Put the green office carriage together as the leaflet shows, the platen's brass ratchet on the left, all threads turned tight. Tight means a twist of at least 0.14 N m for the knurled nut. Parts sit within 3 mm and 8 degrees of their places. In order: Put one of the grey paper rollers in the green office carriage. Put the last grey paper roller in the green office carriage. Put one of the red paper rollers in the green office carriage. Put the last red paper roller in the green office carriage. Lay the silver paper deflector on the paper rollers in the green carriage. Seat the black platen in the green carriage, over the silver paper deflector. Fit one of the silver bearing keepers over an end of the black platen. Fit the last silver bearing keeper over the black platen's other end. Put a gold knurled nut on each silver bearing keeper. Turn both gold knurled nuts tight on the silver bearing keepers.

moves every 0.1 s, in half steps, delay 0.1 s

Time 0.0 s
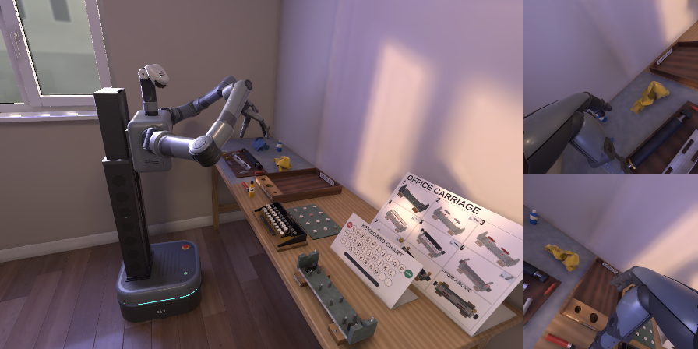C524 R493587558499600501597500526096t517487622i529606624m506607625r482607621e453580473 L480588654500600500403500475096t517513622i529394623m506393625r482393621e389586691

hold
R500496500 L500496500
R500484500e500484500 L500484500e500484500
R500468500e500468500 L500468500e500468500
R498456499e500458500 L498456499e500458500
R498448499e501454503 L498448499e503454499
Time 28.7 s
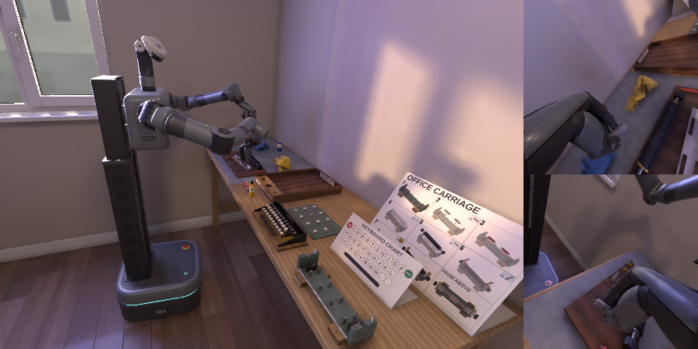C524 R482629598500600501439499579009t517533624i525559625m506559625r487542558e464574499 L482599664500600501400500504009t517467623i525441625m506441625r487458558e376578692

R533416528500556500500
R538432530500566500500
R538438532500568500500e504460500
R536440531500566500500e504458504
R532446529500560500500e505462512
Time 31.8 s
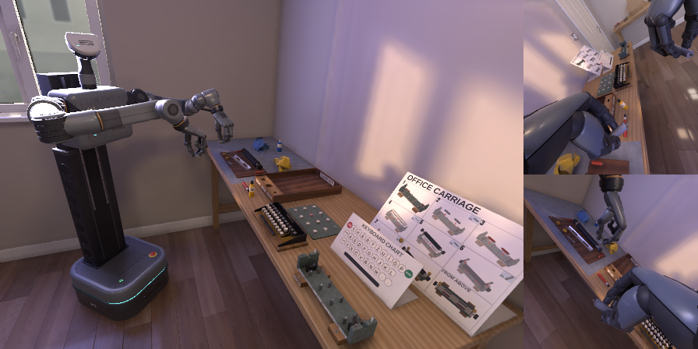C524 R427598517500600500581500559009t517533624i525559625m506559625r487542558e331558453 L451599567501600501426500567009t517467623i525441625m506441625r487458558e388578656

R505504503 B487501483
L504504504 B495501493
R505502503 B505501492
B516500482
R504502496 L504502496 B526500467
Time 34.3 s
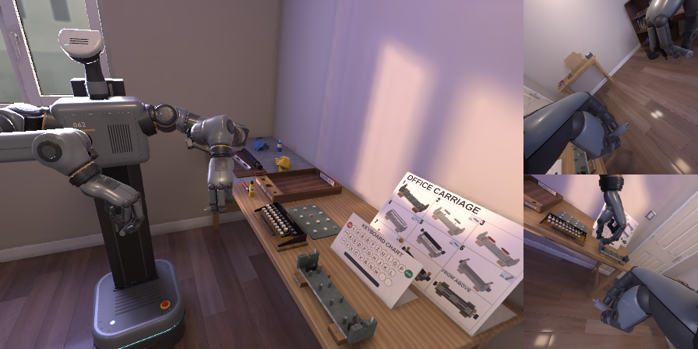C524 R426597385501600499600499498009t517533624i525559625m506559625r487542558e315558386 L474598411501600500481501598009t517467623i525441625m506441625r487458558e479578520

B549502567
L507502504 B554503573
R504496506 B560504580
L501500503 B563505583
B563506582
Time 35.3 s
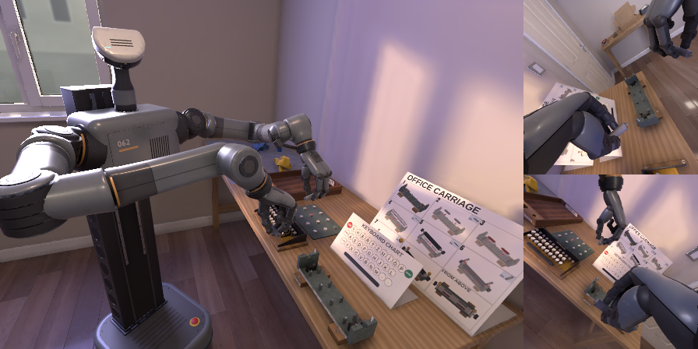C524 R516598393500600500588500547009t517533624i525559625m506559625r487542558e414559342 L546599440500600501436500577009t517467623i525441625m506441625r487458558e495578537

R496498500 L496498500 B530503532
R494496499 L494496499 B519502521
L494494499 B508502507
R492496498 L493494496
hold
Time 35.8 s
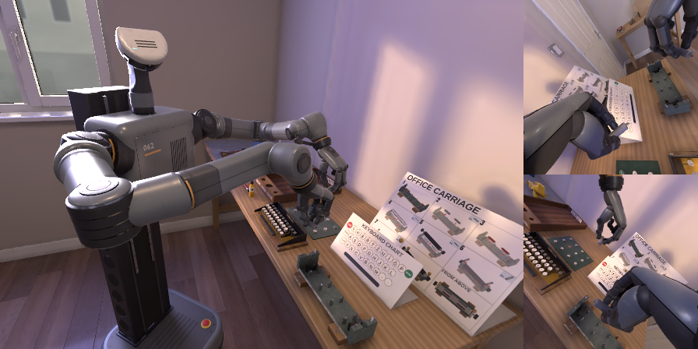C524 R536599401500600500582500557009t517533624i525559625m506559625r487542558e439559339 L560600451500600500427500569009t517467623i525441625m506441625r487458558e498578542

hold
R502500501
hold
hold
hold
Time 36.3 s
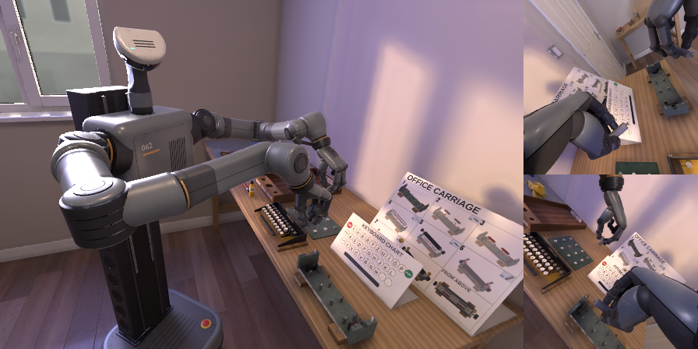C524 R535598401500600500582500557009t517533624i525559625m506559625r487542558e439559339 L559599450500600501427500569009t517467623i525441625m506441625r487458558e498578542

hold
hold
R512510490500502500500 B500500500
R524524479500506500500
R538540463500510500500
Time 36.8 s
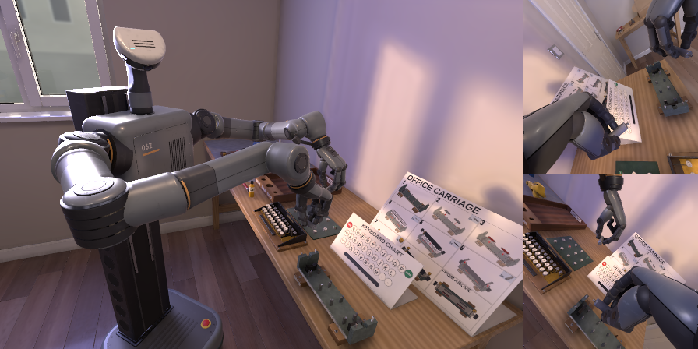C524 R536600400500600500583500556009t517533624i525559625m506559625r487542558e440560339 L559599451501600501427500569009t517467623i525441625m506441625r487458558e498578542

R552554450500512500500
R563564442500514500500
R568572436500516500500
R570574436498516499500
R565576441498514499500
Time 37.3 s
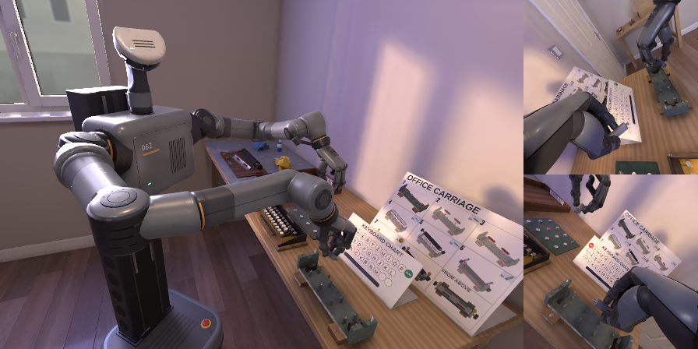C524 R550614387499600501589500546009t517533624i525559625m506559625r487542558e445566344 L559599451501600501427500569009t517467623i525441625m506441625r487458558e498578542

R551582452499512497500e531530540
R536584464499510497500
R519566480
R504546496
R500522500
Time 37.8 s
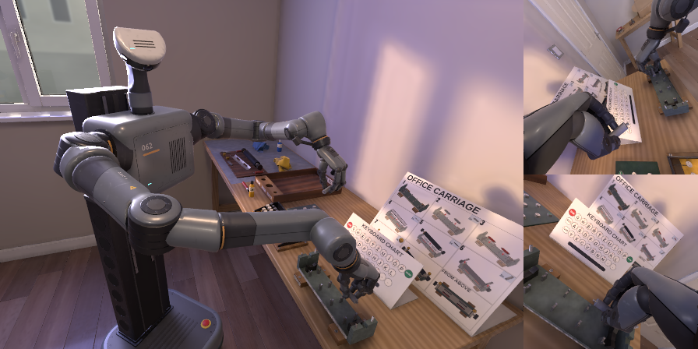C524 R563637375500600500593500537009t517533624i525559625m506559625r487542558e453576355 L559599451501600501427500569009t517467623i525441625m506441625r487458558e498578542

R500506500
hold
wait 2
R500500500
R501504498500502500500
R501508498500504500500
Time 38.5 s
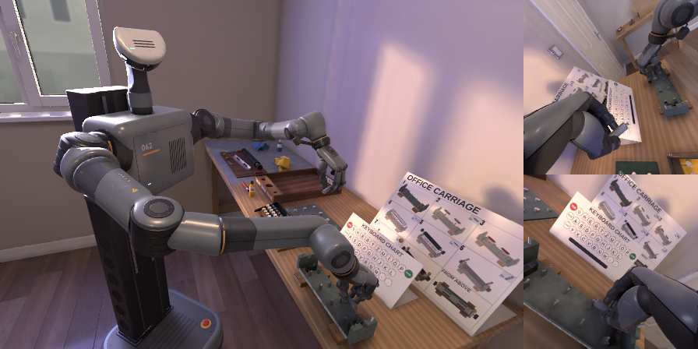C524 R563639375500600500593500537009t517533624i525559625m506559625r487542558e453577355 L559599451501600501427500569009t517467623i525441625m506441625r487458558e498578542

R501510498500504500500
R501512498
R498512499
R498510499
R500510500500502500500
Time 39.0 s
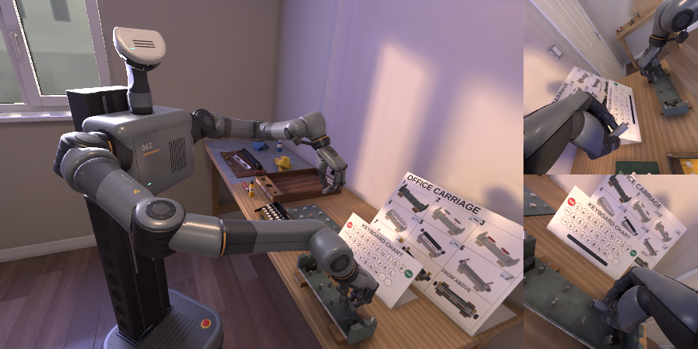C524 R563642375500600500594500535009t517533624i525559625m506559625r487542558e453578356 L559599451501600501427500569009t517467623i525441625m506441625r487458558e498578542

R500510500
R500510500
hold
hold
hold
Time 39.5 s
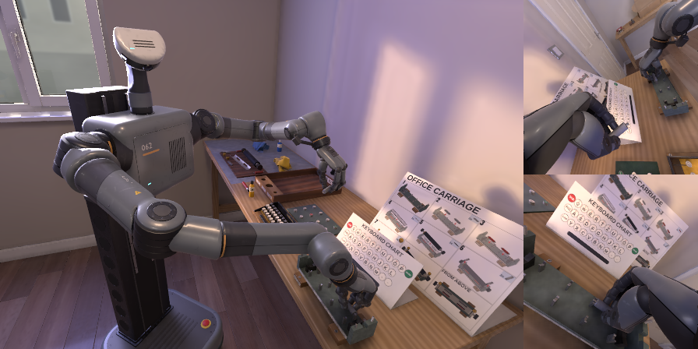C524 R563643375500600500594500534009t517533624i525558625m506559625r487542558e453579357 L559599451501600501427500569009t517467623i525441625m506441625r487458558e498578542

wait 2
Rt501505499i500498499m500497499
R498500499t500501500i500499500m500499500
Rt500499500i500501500m500501500
Rt500499500i500501500m500502500
R498500499t500498500i500502500m500502500
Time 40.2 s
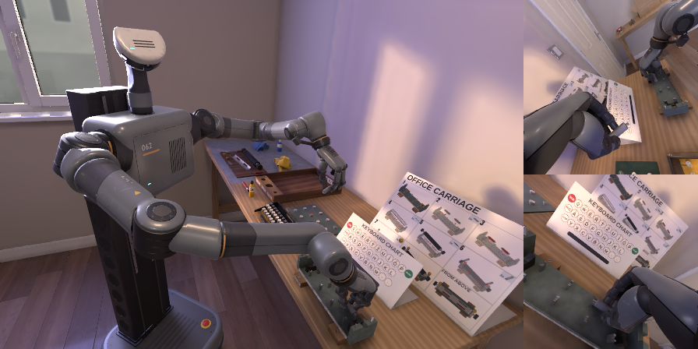C524 R563643375500600500594500534011t516532624i525559625m506560625r487542558e453579356 L559599451501600501427500569009t517467623i525441625m506441625r487458558e498578542

R498496499t500497500i500503500m500503500 L499500497500498500500
R500480500t500495500i501507500m500505500r500499502 L498508486500490500500
R500458500t500497499i500505499r500499505 L495518469500480500500
R494430495500502500500t500499499i500503499m500502499r500499505e491462473 L491530446500466500500
R481410488500506500500r500499506 L487544424500452500500
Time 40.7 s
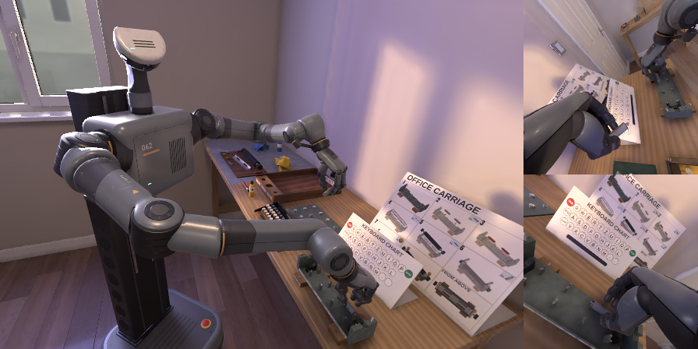C524 R563637375500600500594500534021t516528624i525566625m506565625r487541561e452574353 L559602446500600500420500560009t517467623i525441625m506441625r487458558e501581536

R453412472500514500500i500499500 L486552408501444498500
R425428454500522500500t500499500i500501500m500501500 L483554400501438498500
R406448442500528500500r500500502 L482554397501436498500
R397462438502532501500i500501500r500500501 L482556397501436498500
R396470439502532501500e397472442 L482558402501438498500
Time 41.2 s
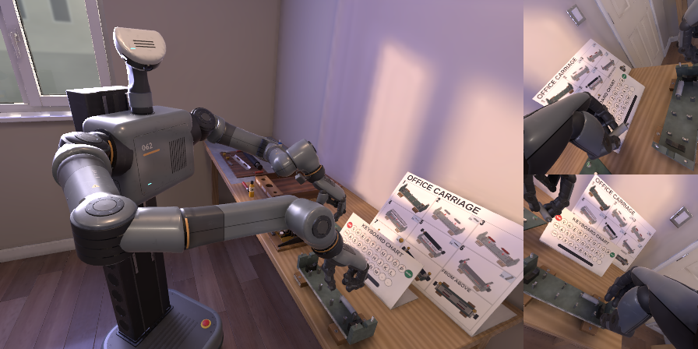C524 R545617364501600499599499515022t516527623i525566624m506566624r487540566e431566333 L555616420500600500400500508009t517467623i525441625m506441625r487458558e509593504

R394470438501534503500 L485562405501440498500
R394470438501534503500 L487572427499452497500
R396468439501532503500 L491576451498466499500
R394468438499532502500 L496566478498482499500e484512465
R396468439499532502500 L498546495
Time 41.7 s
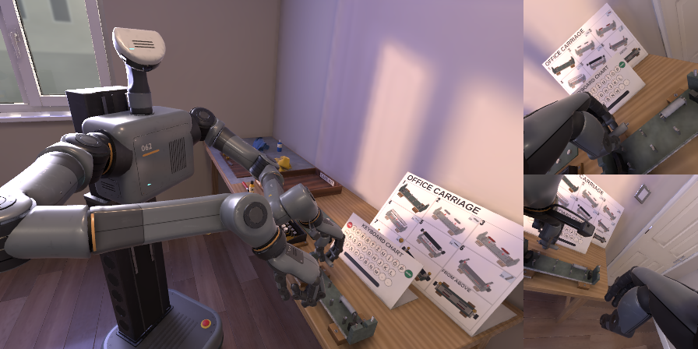C524 R516609347500600500599500484022t516527623i525566624m506566624r487540567e401556325 L551635400500600500407500464009t517467623i525441625m506441625r487458558e505598478

R396468439502532501500 L501524503
R398470440502532501500
R401470439499532502500
R410474444499528502500
R433480460501522503500
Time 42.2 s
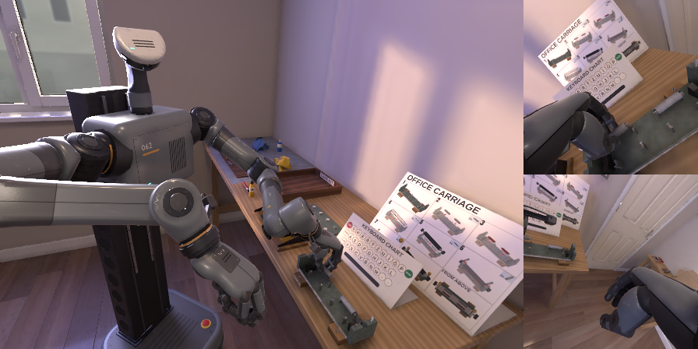C524 R489600330500600499590499456022t516527623i525566624m506566624r487540567e374542330 L551640400500600500407500463009t517467623i525441625m506441625r487458558e504599479

R457486474501514503500
R480494486
R496500496500502500500
R500500500
hold
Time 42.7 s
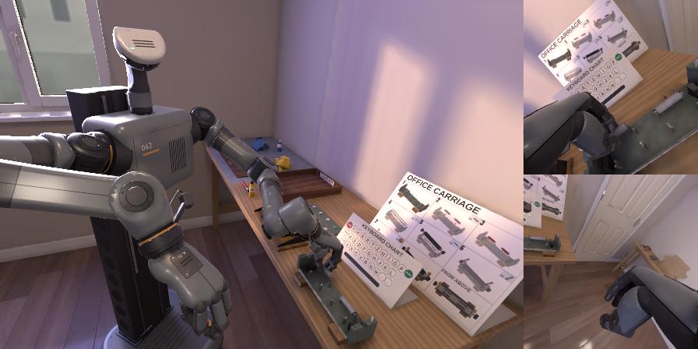C524 R481598325500600500585500448022t516527623i525566624m506566624r487540567e369538333 L551640400500600500407500464009t517467623i525441625m506441625r487458558e504599479

hold
hold
L500504500502502501500
L501508498502506501500
L500508496502510501500
L499510497
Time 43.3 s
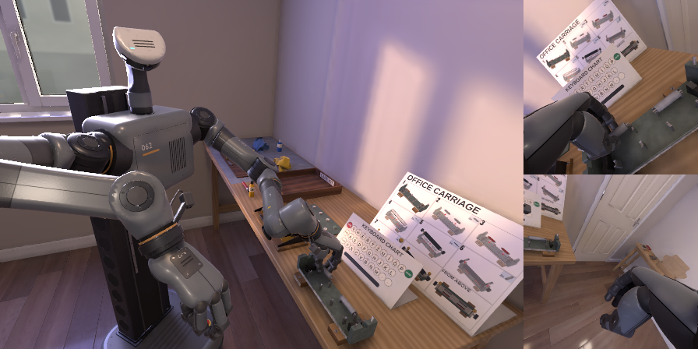C524 R481598325500600500585500448022t516527623i525566624m506566624r487540567e369538333 L551641400500600501406500466009t517467623i525441625m506441625r487458558e504599479

L500512500500502500500
L500512500
L500510500
L500510500
L499508502
